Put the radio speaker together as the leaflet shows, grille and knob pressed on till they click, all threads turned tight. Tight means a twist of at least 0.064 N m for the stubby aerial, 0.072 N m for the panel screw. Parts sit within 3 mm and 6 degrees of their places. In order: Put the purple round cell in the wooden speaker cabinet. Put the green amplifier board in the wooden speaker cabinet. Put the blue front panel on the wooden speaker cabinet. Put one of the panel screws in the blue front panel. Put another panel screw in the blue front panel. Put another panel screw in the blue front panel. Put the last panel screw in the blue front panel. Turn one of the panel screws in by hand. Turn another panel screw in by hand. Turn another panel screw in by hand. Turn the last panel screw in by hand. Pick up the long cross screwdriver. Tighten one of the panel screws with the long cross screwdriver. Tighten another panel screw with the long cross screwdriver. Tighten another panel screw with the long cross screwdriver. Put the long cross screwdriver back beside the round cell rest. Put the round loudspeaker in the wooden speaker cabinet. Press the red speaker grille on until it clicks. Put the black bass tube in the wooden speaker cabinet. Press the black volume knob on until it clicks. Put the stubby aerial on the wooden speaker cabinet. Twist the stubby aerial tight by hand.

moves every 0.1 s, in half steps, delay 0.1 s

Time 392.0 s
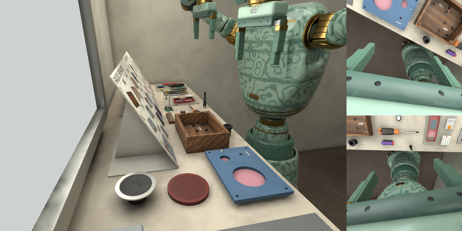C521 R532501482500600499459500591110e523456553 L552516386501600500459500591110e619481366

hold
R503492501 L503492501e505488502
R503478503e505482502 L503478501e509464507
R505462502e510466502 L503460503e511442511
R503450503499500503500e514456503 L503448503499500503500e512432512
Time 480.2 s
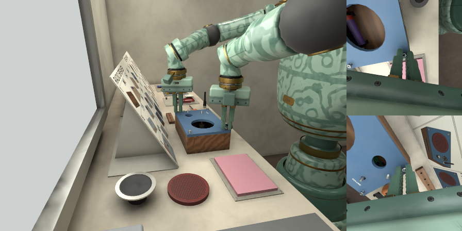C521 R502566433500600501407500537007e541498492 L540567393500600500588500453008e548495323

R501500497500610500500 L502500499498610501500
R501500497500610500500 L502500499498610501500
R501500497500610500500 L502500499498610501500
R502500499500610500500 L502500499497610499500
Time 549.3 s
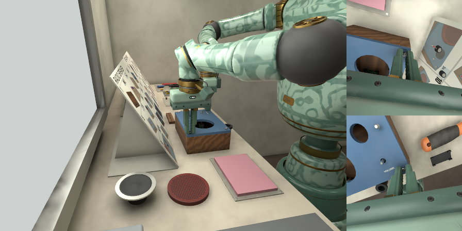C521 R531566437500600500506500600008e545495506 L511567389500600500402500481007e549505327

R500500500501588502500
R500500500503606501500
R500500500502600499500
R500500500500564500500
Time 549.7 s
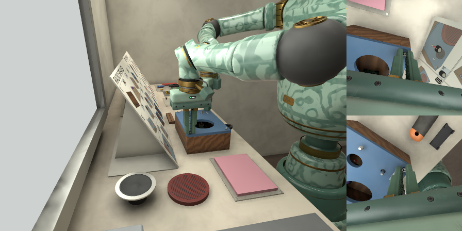C521 R530566437500600500562500578008e544492505 L511567389500600500402500481007e549505327

R500500500500524500500
hold
hold
R501472502
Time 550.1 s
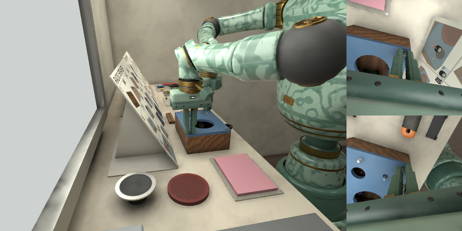C521 R530566437500600500576500565007e544491505 L511567389500600500402500481007e549505327

R501444502
R501436502 L502500499
R503446503
R502464504
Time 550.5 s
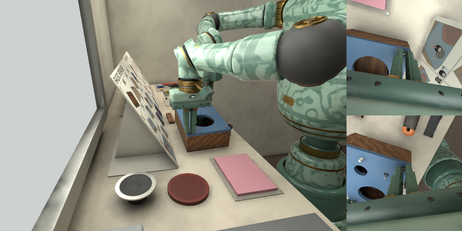C521 R530557437500600500576500565000e544486506 L511567389500600501402501481008e549505327

hold
hold
R502500499
R500500500500500500540 L500498500500500500511
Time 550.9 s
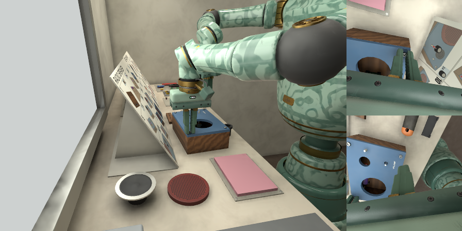C521 R530554437500600500576500565000e544483506 L511567389500600500402500481007e549505327

R500498500500500500540
R502498499500500500540
R502498499500500500514 L503500501
R500500500500496500500 L503500501500496500500
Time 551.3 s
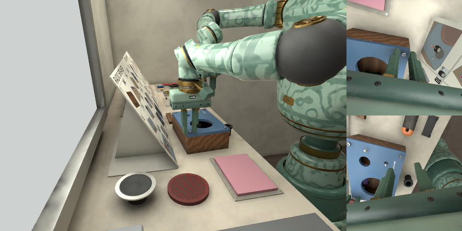C521 R530554437500600500576500565042e544482506 L511567388500600500402500481018e549505327

R500500500500462500500 L502500499500462500500
R500500500498420501500 L500498500500420500500
R503498501498396501500 L500498500500396500500
R503498501500390500500 L503500501500390500500
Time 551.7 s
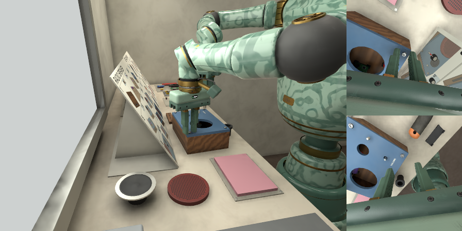C521 R530554437500600500535500594042e544485507 L511567388500600500423500436018e548503327

R500500500500390500500 L503498501503390501500
R500500500500390500500 L502500499501390502500
R500500500498390501500e506528504 L499498498500390500500
R502500499498390501500 L500498500502390499500
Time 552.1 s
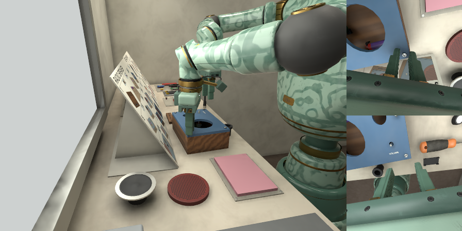C521 R530554437500600500464500593042e545488507 L511567388500600500485500401018e548501327

R503500501500390500500 L501500502502390499500
R501498502500392500500 L502500499500390500500
R495500515498416501500 L502498499500390500500
R491504536496444502500 L501498502500390500500
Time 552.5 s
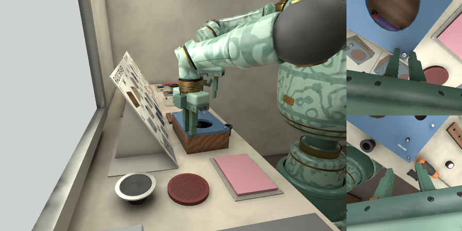C521 R530554438500600500408500539042e546493508 L511567388500600500563500422018e547498327

R485506563494462502500e539520557 L501498502500390500500e493476503
R479510586494466502500e553520571 L501498502500390500500
R477516596496468502500 L500498500502390499500
R477522596496468500500 L500498500502390499500
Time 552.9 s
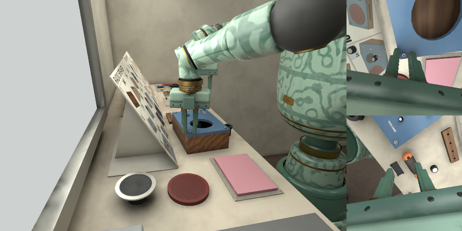C521 R526556456500600496400500507042e557498523 L511567389500600500600500505018e545492328

R478536583496468500500 L502500499500390500500
R483548568496468502500 L502498499500392500500
R492550542498474501500 L504478498500422500500
R498546516498486501500 L508456494500458500500
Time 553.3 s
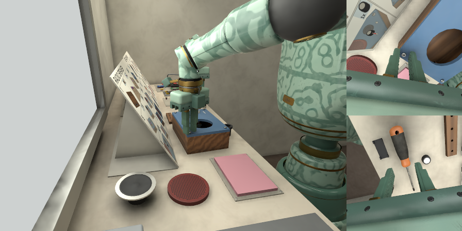C521 R522564470501600493401500486042e565501530 L511567388500600500574500567018e545490328

R501530502500494500500 L523450482500470500500
L541458468502468499500
L556468457502466499500
L568478450500466500500
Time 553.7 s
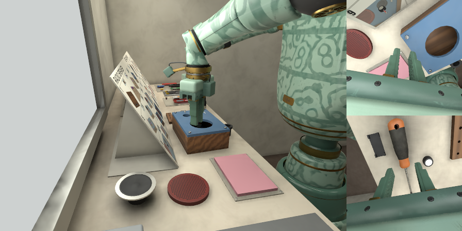C521 R522570471502600493402500482042e567504530 L517557384500600500555500584018e546482322

L570486449500466500500
L564492452499466498500
L551496462499466498500
L536498472499466498500
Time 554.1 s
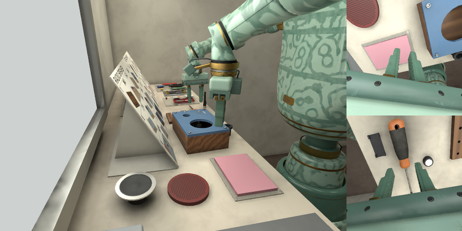C521 R522570471502600493402500482042e567504530 L532554372499600500528500596018e555476307

L522500485499476498500
hold
L502500499
hold
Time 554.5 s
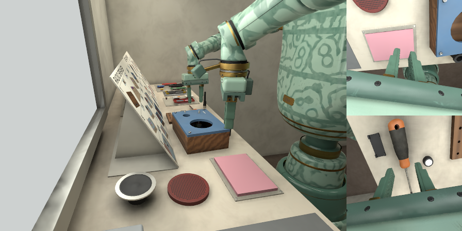C521 R522570471502600493402500482042e567504530 L535554370500600500517500598018e556475305

R500500500
R501516502498502501500
R503538501
R503546501500502500500
R502544499
